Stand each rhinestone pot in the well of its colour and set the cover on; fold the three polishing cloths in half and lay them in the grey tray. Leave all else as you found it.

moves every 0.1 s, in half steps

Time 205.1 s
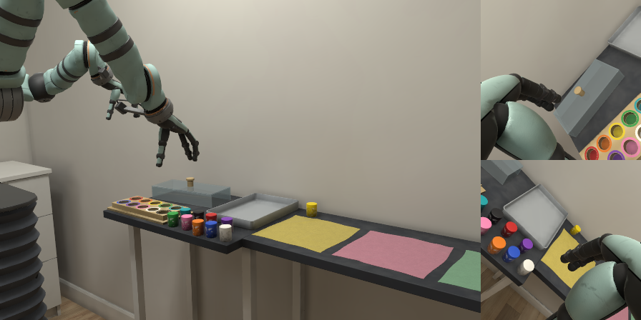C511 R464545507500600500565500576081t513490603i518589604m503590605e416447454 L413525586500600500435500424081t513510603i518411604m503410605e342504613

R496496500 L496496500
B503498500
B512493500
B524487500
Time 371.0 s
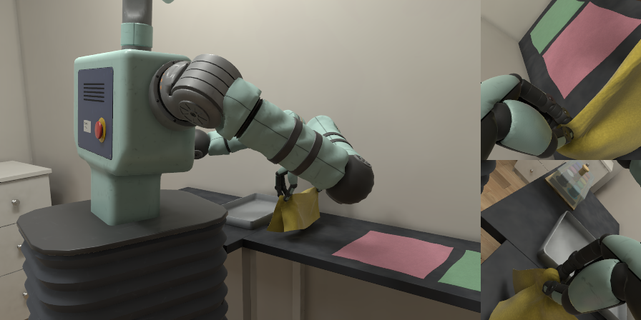C511 R531578539500600500426500567000t519541601i517551605m504532602e551546454 L556579568502600503420500559000t511460601i518453606m503455605e466548584

R485498530 L480498537505496496500
R484498532 L478498541505496496500
R483498534 L479498543505496496500
R480498537 L480498542505496496500
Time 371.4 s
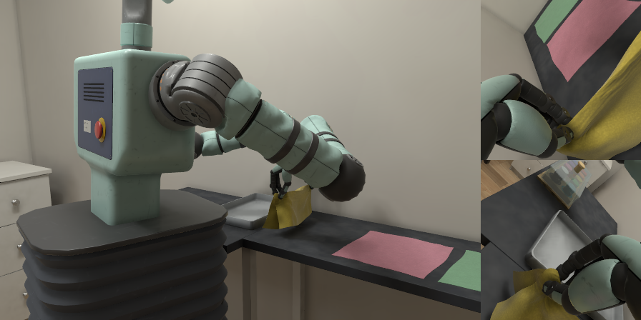C511 R528579546500600500426500567000t519541601i517551605m504532602e549547461 L552579577505600506418500557000t511460601i518453606m503455605e460549588

R478500538 L478498541505498496500
R473502538 L474500540505498496500
R472502537 L472502537505498496500
R471502534 L472502537504498498500
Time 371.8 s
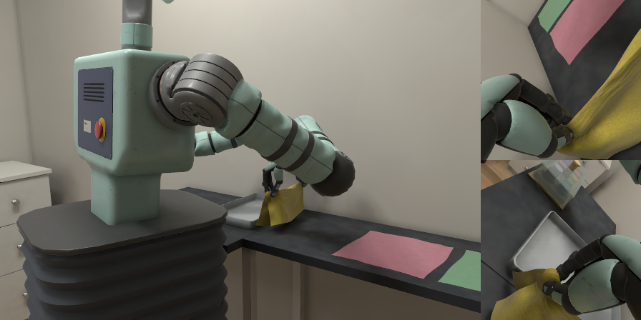C511 R523580555500600500426500567000t519541601i517551605m504533602e546547470 L546580586508599510417501556000t511460601i518453606m503455605e454550592

R467504532 L469504533
R466508531 L466506531
R465508528 L466508531
R463508527 L465510528
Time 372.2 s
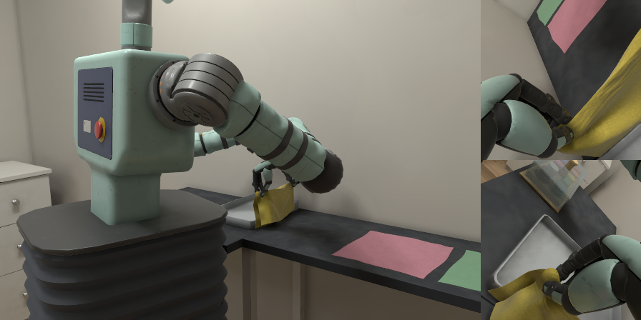C511 R517581562500600500426500567000t519541601i517551605m504533602e542547477 L540581593509599511417501555000t511460601i518453606m503455605e447551595

R463510527 L465512528
R466512526 L466512526
R467514525 L466514526e474512501
R465516524 L467516525
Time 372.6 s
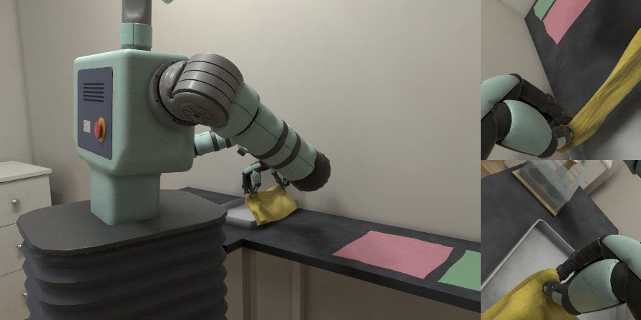C511 R509585569500600500426500567000t519541601i517551605m504533602e536548484 L532585600509599511417501555000t511460601i518453606m503455605e440553596

R465516524 L467516525
R467518525 L469516526
R468518523 L469518526
R469518521 L470518524
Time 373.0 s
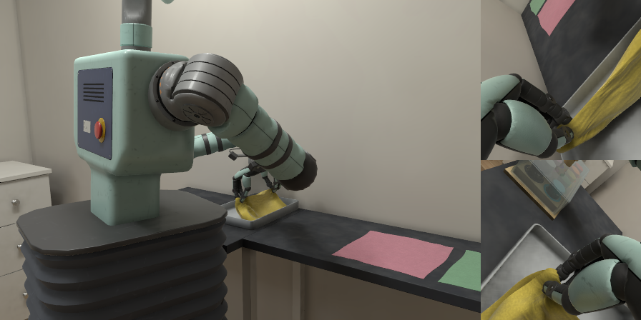C511 R501590575500600500426500567000t519541601i517551605m504533602e530549489 L525589606509599511417501555000t511460601i518453606m503455605e434555597

R472520521 L473518519
R475520518 L476518516
R478518515 L479518516
R481518512e485492517 L480518514
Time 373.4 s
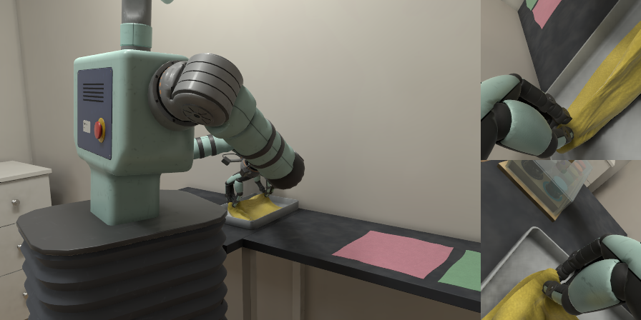C511 R496595580500600500426500567000t519541601i517551605m504533602e524549494 L519594611509599510417501555000t511460601i518453606m503455605e429556597

R482516510e493486517 L482518510
R486514508e492490514 L485514510
R489512507e490492513 L488512509
R490510506e490492513 L489510507
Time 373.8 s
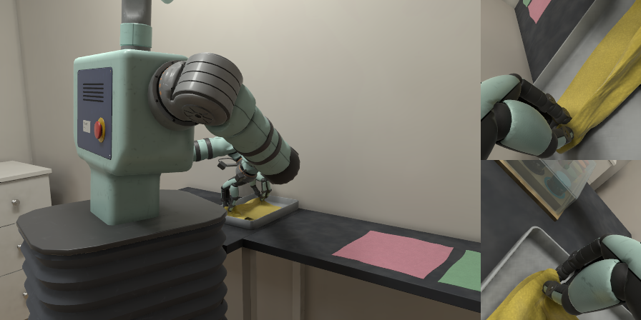C511 R493599583500600500426500567000t519541601i517551605m504533602e523547497 L516599614508599510417501555000t511460601i518453606m503455605e427557597

R491508504e491492511 L493508505
R492506502e494492510 L494506503
R495504501e497492510 L495504501
R496502500e499494506 L495502501
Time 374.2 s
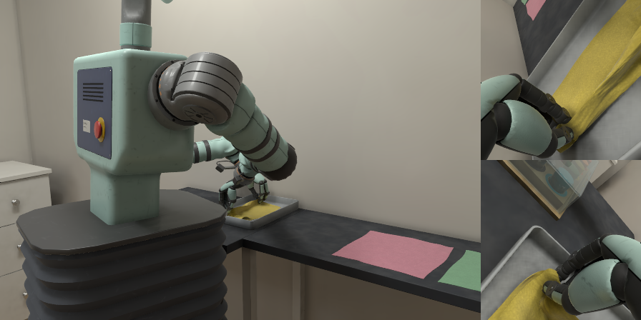C511 R491601584500600500426500567000t519541601i517551605m504533602e522545499 L514601615508599510417501555000t511460601i518453606m503455605e426557596

Re500496504
hold
hold
Rt495504498i500492497m500502501 L499496497501500498500t503494498i499510496m501504498
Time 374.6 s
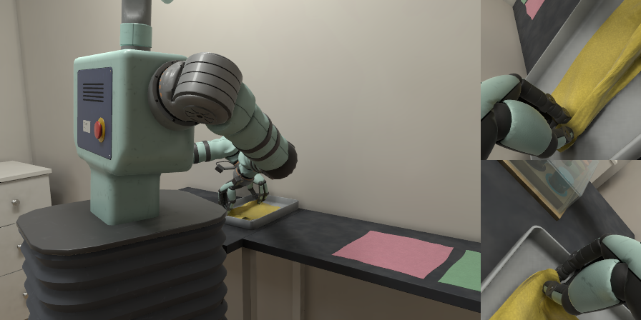C511 R491601584500600500426500567000t519541601i517551605m504533602e522545499 L514601615508599511417501555000t511460601i518453606m503455605e426557596

Rt495496500i500497498m499510502 Lt502503501i500503498m501499499
Rt494487503i501502500m499520504 Lt502513503i500495500m500493500
Rt495484503i501504501m499515502 Lt501516503i500493500m500491500
Rt496485503m500514501 Lt501516502i500492500m500492500
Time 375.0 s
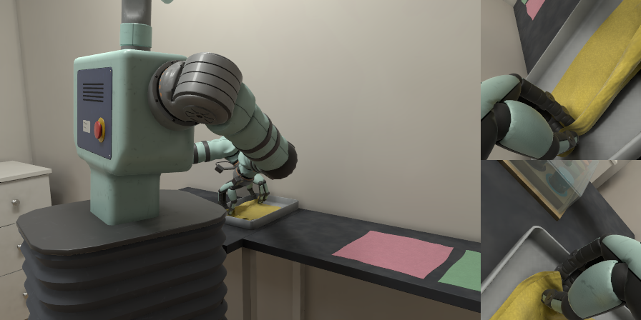C511 R491601584500600500426500567007t514531604i518552605m503548605e522545499 L514601615509599511417502555007t513469604i518450605m503449605e426558596

Rt498492501 Lt500508501i500495500m500496500
Rt499497500m500504500 Lt500502500i500498500
hold
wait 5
R500496496 L502496497
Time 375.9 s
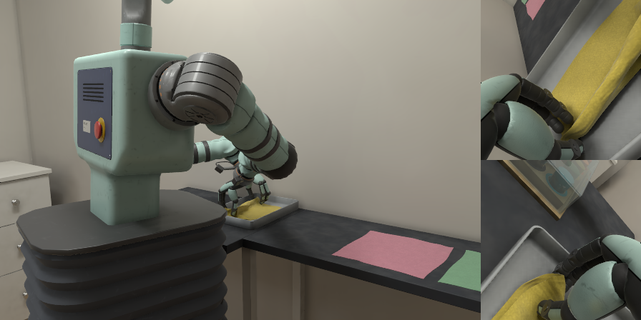C511 R491601584500600500426500568019t513524604i518555606m503555605e522545499 L514601615509599511417502555018t513476604i518445605m503445605e426558596

hold
hold
hold
R496492500 L495492501
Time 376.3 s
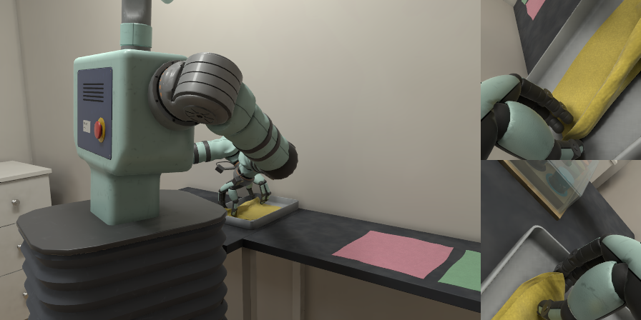C511 R491601584500600500426500568019t512524604i518555606m503555605e522545499 L514601615509599511417502555018t513476604i518445605m503445605e426557596

R491488504e498486511 L490488506
R486482508e502476517 L486484508
R486474508e503470518 L486476508
R490462506e512466514 L490462506
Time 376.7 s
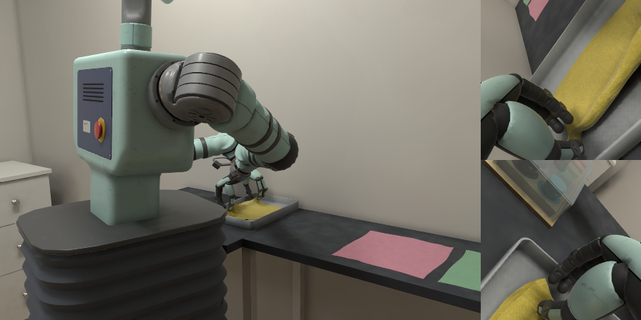C511 R488597586501600500426500568019t512524604i518555606m503555605e523540502 L512597617509599511417502555018t513476604i518445605m503445605e424556598

R496454500e522460510 L495452501
R505446491e533458503 L503444490
R515440483e538460494 L513438482
R525438473 L523436472
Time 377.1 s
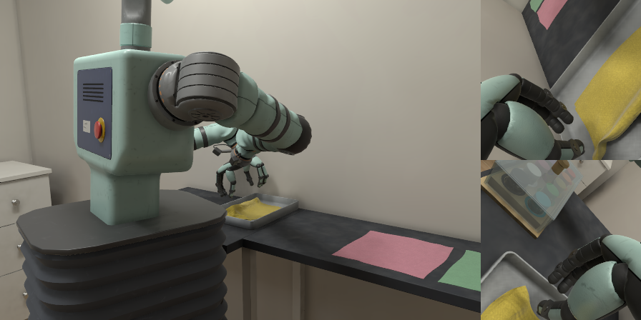C511 R490585584501600500426500568019t512524604i518555606m503555605e530531502 L513585615509599511416501555018t513476604i518445605m503445605e423552601

R535438465 L534438462
R543450454 L543450451499500502500
R548464442 L548464445496502502500
R550480439e548504442 L553478441496502502500e557498489
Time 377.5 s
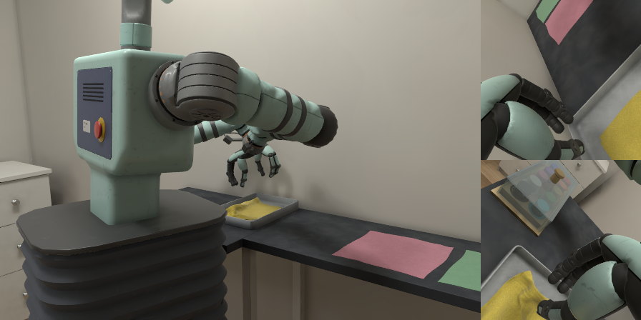C511 R500576574501600501426500568019t512524604i518555606m503555605e543526493 L523576605508599510417501556018t513476604i518445605m503445605e431548603

R551490437 L554488439496502502500e561502483
R551494437 L555492437495504504500e562500481
R551494437 L554494439
R551496437 L554494439496502502500
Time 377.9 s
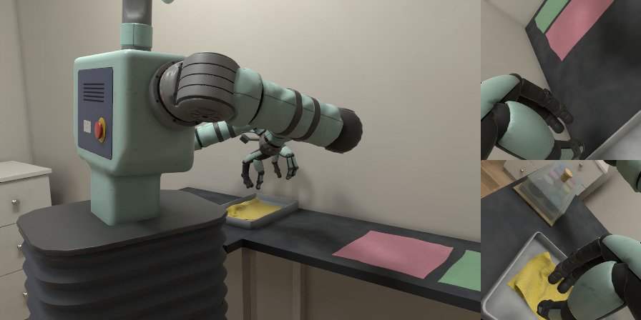C511 R511575561500600501426500568019t512524604i518555606m503555605e552527479 L536575592505600507418500557018t513476604i518445605m503445605e444548599

R551496437 L554492439496502502500
R549496436 L556492440496502502500
R549496436 L556494440496502502500
R546496441 L550494443496502502500
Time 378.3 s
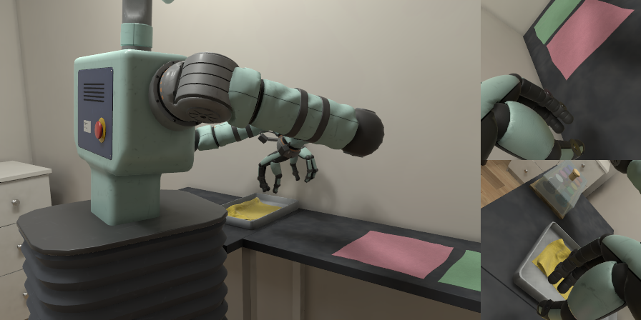C511 R522574547500600501426500568019t512524604i518555606m503555605e558526464 L548574579502600503419500559018t513476604i518445605m503445605e457546593

R542496448 L544494449496502502500
R535496456 L537494457497502501500
R529496462 L533494464498502499500
R523496469 L526494471497502501500
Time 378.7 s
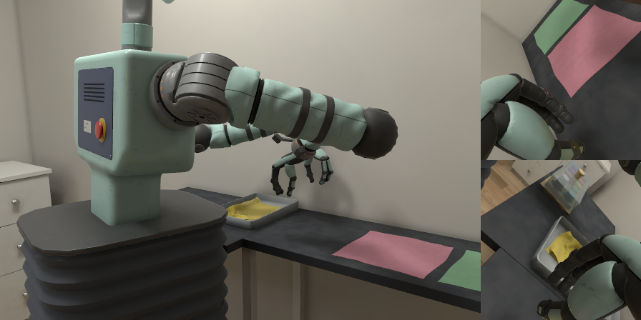C511 R530574538500600501426500568019t512524604i518555606m503555605e561525453 L557574569500600501420500560018t513476604i518445605m503445605e467543587

R520496474 L520496474
R516496481500498500500 L514496480
R508496486 L510496487
R504498493 L504494493
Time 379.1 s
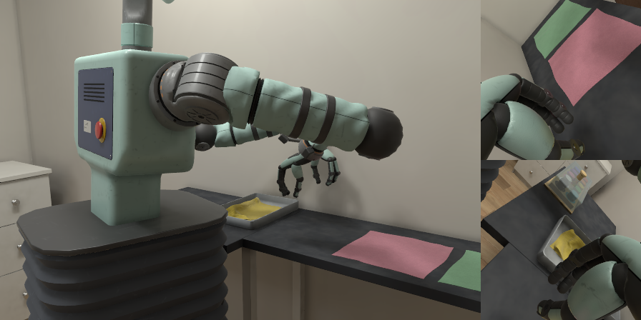C511 R533573534500600501426500567019t512524604i518555606m503555605e561524449 L560574566500600500420500560018t513476604i518445605m503445605e471541584

hold
hold
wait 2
L497498501
R495498501 L495498501
